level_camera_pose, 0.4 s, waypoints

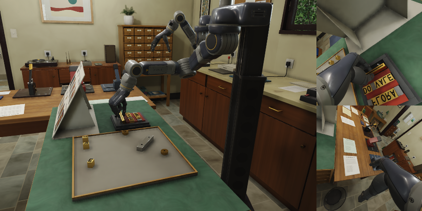R 20 135 1558, 0 100 0, -96 0 29, 96, tips 15 -12 123, 21 106 124, 4 106 125, -13 107 122, -28 104 102. L -173 399 1033, 21 96 16, 92 -25 31, 0, tips 15 -36 124, 16 -58 125, 6 -45 63, -10 -43 56, -22 -42 51. Base. Camera 446, 1 32 95, 100 -2 0
R505534639500600500404500529096t500500500i500500500m500500500r500500500l500500500 L457600508521596516592475531000t500500500i500500500m500500500r500500500l500500500 B500500500

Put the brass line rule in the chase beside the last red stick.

R505534639500600501404500529096 L457600508522597510591476533000t501486495i502513495r500501500l501501500 B500499500
